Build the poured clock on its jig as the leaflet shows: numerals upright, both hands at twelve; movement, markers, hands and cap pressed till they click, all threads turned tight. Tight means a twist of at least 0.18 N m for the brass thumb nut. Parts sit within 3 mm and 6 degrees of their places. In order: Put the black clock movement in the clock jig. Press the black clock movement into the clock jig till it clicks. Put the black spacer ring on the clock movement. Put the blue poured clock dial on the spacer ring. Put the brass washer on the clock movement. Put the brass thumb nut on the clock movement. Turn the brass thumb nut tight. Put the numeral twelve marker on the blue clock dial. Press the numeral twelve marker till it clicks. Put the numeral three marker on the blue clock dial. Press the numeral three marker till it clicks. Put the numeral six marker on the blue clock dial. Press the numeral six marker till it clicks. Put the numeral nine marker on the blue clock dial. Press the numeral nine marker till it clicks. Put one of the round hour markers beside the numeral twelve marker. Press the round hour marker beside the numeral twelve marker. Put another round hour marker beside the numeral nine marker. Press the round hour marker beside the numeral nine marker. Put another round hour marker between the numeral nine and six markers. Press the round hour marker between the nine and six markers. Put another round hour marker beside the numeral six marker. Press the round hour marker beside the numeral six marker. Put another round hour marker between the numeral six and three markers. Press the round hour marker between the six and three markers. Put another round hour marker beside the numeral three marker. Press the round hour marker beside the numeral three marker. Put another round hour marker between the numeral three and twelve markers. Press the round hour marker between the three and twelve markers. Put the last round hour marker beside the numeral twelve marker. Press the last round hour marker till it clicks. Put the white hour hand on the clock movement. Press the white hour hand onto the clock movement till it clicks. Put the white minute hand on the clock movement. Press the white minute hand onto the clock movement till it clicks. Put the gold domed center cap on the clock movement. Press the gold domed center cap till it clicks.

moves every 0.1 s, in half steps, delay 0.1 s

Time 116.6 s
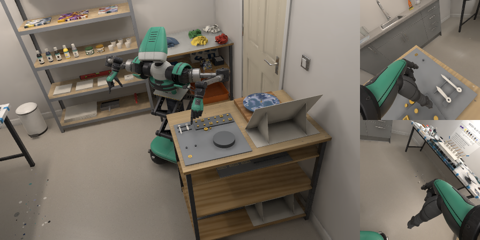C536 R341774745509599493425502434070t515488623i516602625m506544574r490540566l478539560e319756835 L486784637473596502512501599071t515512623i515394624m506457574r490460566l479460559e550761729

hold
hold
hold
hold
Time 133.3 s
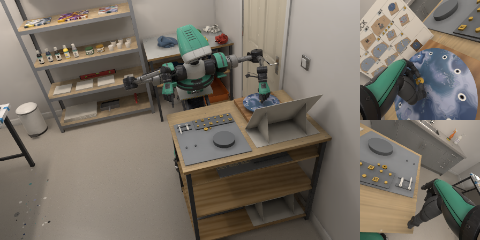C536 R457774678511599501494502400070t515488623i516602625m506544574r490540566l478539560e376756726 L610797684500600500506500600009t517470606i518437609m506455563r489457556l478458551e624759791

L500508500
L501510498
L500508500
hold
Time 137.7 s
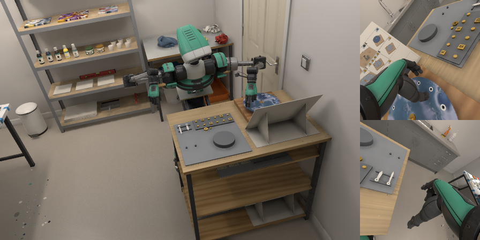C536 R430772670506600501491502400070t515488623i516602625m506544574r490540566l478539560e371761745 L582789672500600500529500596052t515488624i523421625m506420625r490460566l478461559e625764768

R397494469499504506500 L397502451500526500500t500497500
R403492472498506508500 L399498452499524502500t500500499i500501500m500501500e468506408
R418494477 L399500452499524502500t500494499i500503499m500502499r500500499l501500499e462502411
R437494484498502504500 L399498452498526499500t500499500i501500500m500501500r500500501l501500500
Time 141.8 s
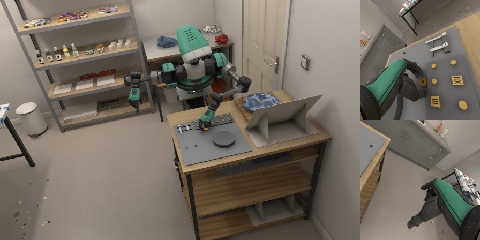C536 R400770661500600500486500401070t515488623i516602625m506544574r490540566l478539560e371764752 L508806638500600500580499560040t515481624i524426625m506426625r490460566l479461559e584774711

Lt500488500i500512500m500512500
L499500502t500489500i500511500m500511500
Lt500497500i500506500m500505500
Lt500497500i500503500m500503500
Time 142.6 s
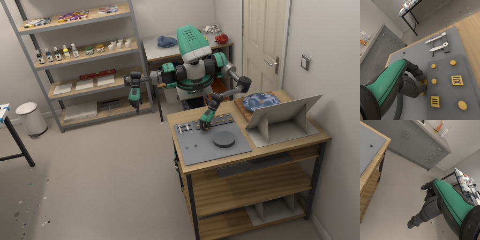C536 R400770661500600500486500401070t515488623i516602625m506544574r490540566l478539560e371764752 L508806638500600500580500560010t515466623i524442625m506440625r490460565l479461559e584774711

Lt500495498m500504498r500500497
Lt500498499i500501500m500503499r500500497l501499497
Lt500499500i500499500r500500497
Lt500499500m499502499r500499498l500499498
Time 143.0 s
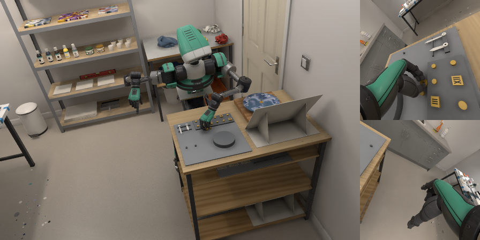C536 R400770661500600500486500401070t515488623i516602625m506544574r490540566l478539560e371764752 L508806638500600500580500560008t515466623i523444625m507440625r490460562l479460555e584774711

Lt501500500
L500496500t500501500
L500482500i500499500m500501500l500500501
L500462500t500499500r500499501
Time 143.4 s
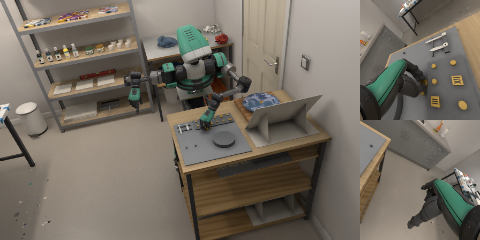C536 R400770661500600500486500401070t515488623i516602625m506544574r490540566l478539560e371764752 L508806638500600500580500560009t515466624i523443625m506441625r490459560l479460554e584774711

L502434501t500500501i501497501m501498501r500500506l500501505
L504412502
L509422504500498500500r500501503l501501503
L506460505i500499500r500500501
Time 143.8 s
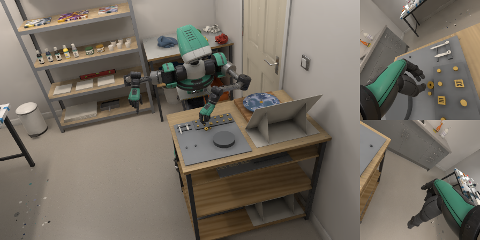C536 R400770661500600500486500401070t515488623i516602625m506544574r490540566l478539560e371764752 L508792638500600500580500560011t515467624i524440626m507440625r490460566l478461559e583769710

hold
hold
L500500500
Lt500506500i500494500m500494500
Lt500512500i500488500m500488500
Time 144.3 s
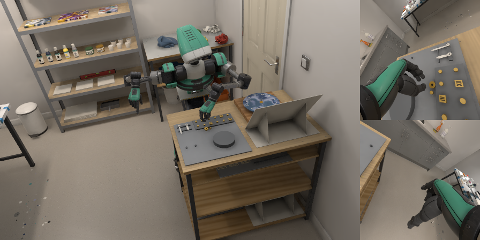C536 R400770661500600500486500401070t515488623i516602625m506544574r490540566l478539560e371764752 L509789639500600500580500560012t515467625i524440625m507440625r490460566l479461559e584767710

Lt500513500i500487500m500487500
hold
hold
hold
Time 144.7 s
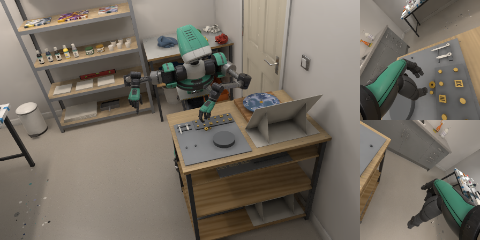C536 R400770661500600500486500401070t515488623i516602625m506544574r490540566l478539560e371764752 L509789639500600500580500560038t515479625i524426625m507426625r490460566l479461559e584767710

hold
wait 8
L492520494
L484542488
L476558484
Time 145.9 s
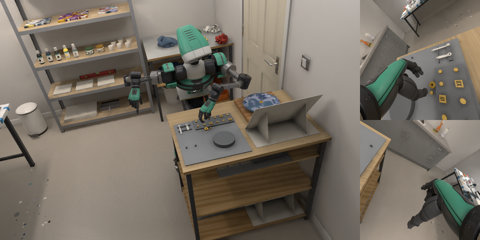C536 R400769661500600500486500401070t515488623i516602625m506544574r490540566l478539560e371764752 L508790638500600500580500560040t515481625i524425625m507425625r490460566l479461559e583767710

L476556484
L482548487
L486532491
L493518497
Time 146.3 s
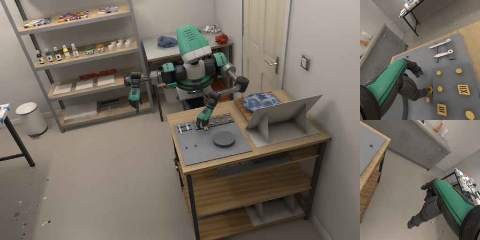C536 R399770661500600500486500401070t515488623i516602625m506544574r490540566l478539560e371764752 L504802635500600501580499560040t515481625i524425625m507425625r490460566l479461559e579772709

L496508498
hold
hold
hold
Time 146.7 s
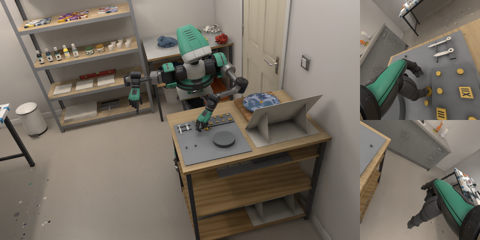C536 R400770661500600500486500401070t515488623i516602625m506544574r490540566l478539560e371764752 L503804635500600500580500560040t515481625i524425625m507425625r490460566l479461559e578774708

hold
hold
hold
L500498500
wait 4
L500504500
L500508500
L499508502
L501508503
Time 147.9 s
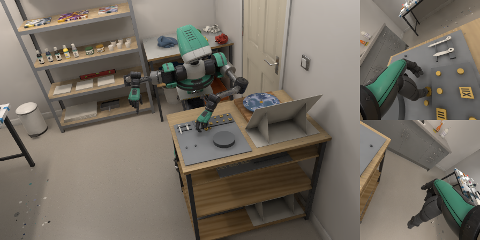C536 R400770661500600500486500401070t515488623i516602625m506544574r490540566l478539560e371764752 L503805635500600500580500560040t515481625i524425625m507425625r490460566l479461559e578774708

L502508501
L500508500
L500500500
hold
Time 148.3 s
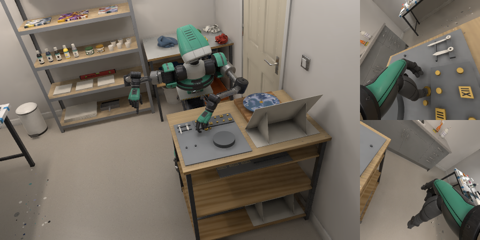C536 R400769662500600500486500401070t515488623i516602625m506544574r490540566l478539560e371764752 L503806635500600500580500560040t515481625i524425625m507425625r490460566l479461559e578774709

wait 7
L500502500
Lt499500499
L497502496
L497502492
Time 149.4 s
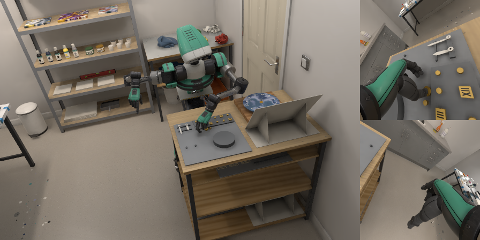C536 R400770662500600500486500401070t515488623i516602625m506544574r490540566l478539560e371764752 L503806635500600500580500560040t515481624i524425625m507425625r490460566l479461559e578774708

L495502487
L494500484
L494500484t500498501
L494502484
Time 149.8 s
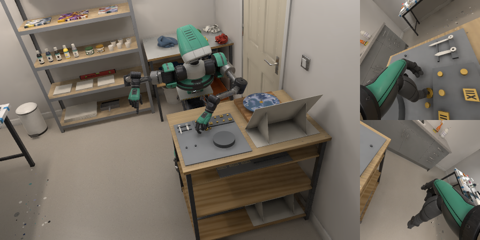C536 R400770662500600500486500401070t515488623i516602625m506544574r490540566l478539560e371764752 L502806632500600501580499560042t515482624i524425625m507425625r490460566l479461559e575774708

L496502485
L496502485t499495500
L498502486t498494499
L496502489
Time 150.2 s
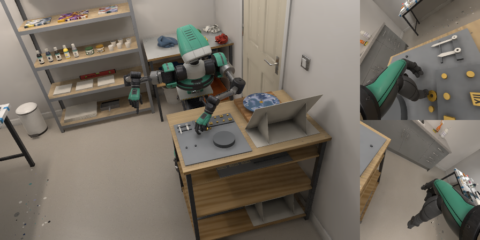C536 R400769662500600500486500401070t515488623i516602625m506544574r490540566l478539560e371764752 L501806630500600501580499560043t516483625i524425625m507425625r490460566l479461559e572773706

Lt500499500
Lt501502500
hold
L500500500
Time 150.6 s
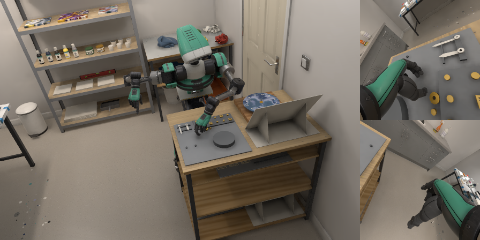C536 R399770661500600500486500401070t515488623i516602625m506544574r490540566l478539560e371764752 L500806628500600500580500560039t515480624i524425625m507425625r490460566l479461559e571773706

hold
hold
L502492505
L504488511
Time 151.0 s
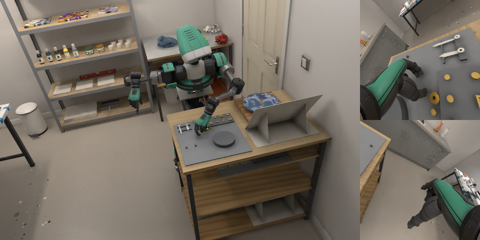C536 R400770661500600500486500401070t515488623i516602625m506544574r490540566l478539560e371764752 L500807628500600500580500560040t515481624i524425625m507425625r490460566l479461559e571773706

L507490519
L509496524
L509500524
L506502520
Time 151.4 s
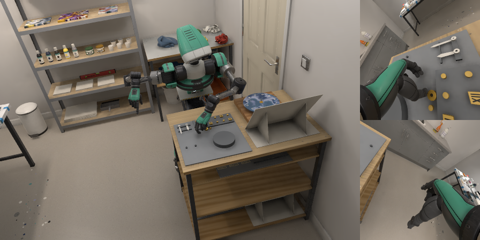C536 R400770661500600500486500401070t515488623i516602625m506544574r490540566l478539560e371764752 L501805631500600500580500560040t515481624i524425625m507425625r490460566l479461559e575774707

L504506511
L500506504
L500506500
L500506500
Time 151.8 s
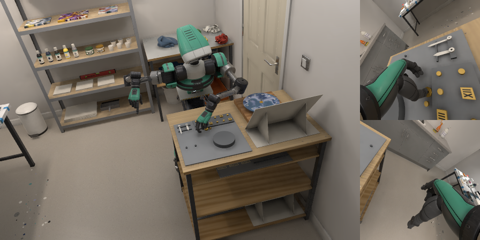C536 R400770661500600500486500401070t515488623i516602625m506544574r490540566l478539560e371764752 L502806634500600500580500560040t515481624i524425625m507425625r490460566l479461559e577775708

hold
hold
hold
L501502498
L500502496
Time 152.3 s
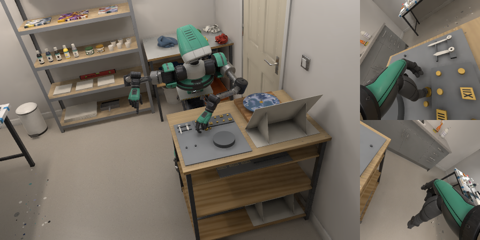C536 R400770661500600500486500401070t515488623i516602625m506544574r490540566l478539560e371764752 L502806634500600500580500560040t515481624i524425625m507425625r490460566l479461559e577775708

L497502492
L495502487
L494502484t499499501
L494502484
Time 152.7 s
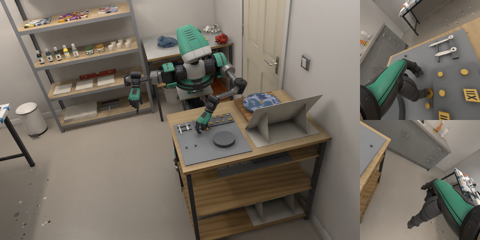C536 R400769662500600500486500401070t515488623i516602625m506544574r490540566l478539560e371764752 L502806632500600501580499560042t516483624i524425625m507425625r490460566l479461559e575775708

L494504484t498497500
L495504482t497495499
L497504483t497494499
L496504485t497494499
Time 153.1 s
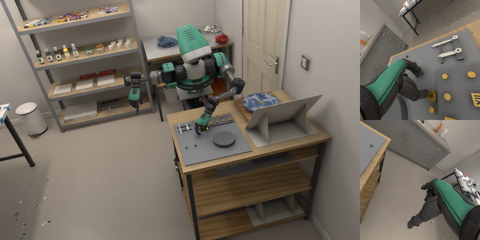C536 R400769662500600500486500401070t515488623i516602625m506544574r490540566l478539560e371764752 L501806629501600501580499560042t515482625i524425625m507425625r490460566l479461559e572774706

Lt500499500
Lt501501500
hold
hold
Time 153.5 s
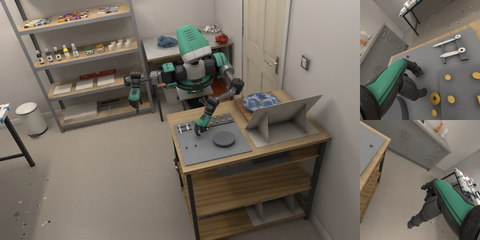C536 R399770661500600500486500401070t515488623i516602625m506544574r490540566l478539560e371764752 L500807628500600500580500560039t514480624i524425625m507425625r490460566l479461559e570774706

hold
L500488500
L503476504500502500500
L517476515500512500500
L534488527500522500500
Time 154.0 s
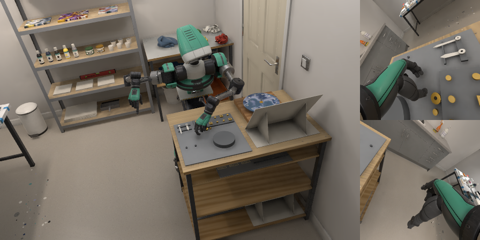C536 R400770661500600500486500401070t515488623i516602625m506544574r490540566l478539560e371764752 L500804628500600500580500560040t515480624i524425625m507425625r490460566l479461559e570773706

L545496532500530500500
L547500536500534500500
L547500536502534501500e538506518
L542502533502530501500
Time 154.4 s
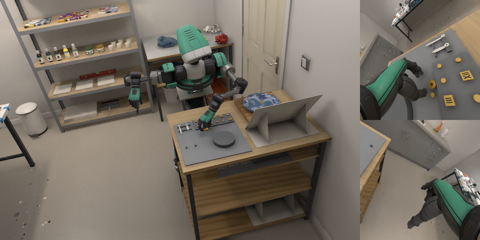C536 R400770661500600500486500401070t515488623i516602625m506544574r490540566l478539560e371764752 L509803634500600499590500543040t515480624i524425625m507425625r490460566l479461559e578774708

L529504523502520501500
L516510514502512501500
L506512505
L501514503
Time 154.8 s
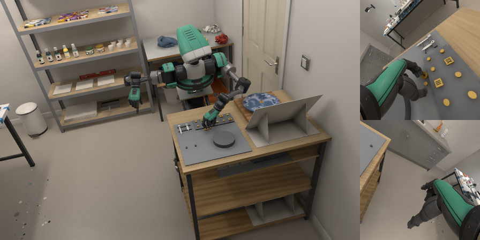C536 R400770661500600500486500401070t515488623i516602625m506544574r490540566l478539560e371764752 L515804639500600500596500529040t515480624i524425625m507425625r490460566l479461559e583776711

L500512500
L500508500
L500506500
L500508500m499500500
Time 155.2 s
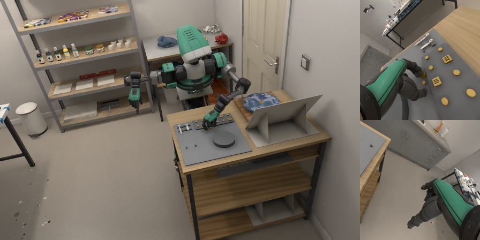C536 R400769662500600500486500401070t515488623i516602625m506544574r490540566l478539560e371764752 L515806639500600500596500528039t515480624i524426625m507426625r490460566l479461559e583777711

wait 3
L501508498
L500508496
L501508494
L500508491m500498501
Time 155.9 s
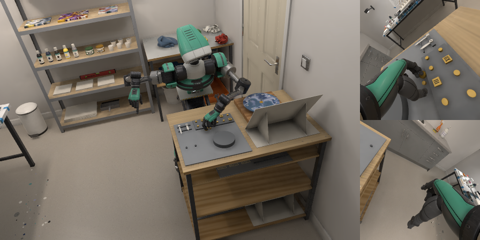C536 R400769662500600500486500401070t515488623i516602625m506544574r490540566l478539560e371764752 L515806639499600500596501528038t515480624i524427625m506426625r490460566l479461559e582777711

L500508487
L499508484i499498501
L499506484i499497501m501500500
L499506484i499496501m500501500
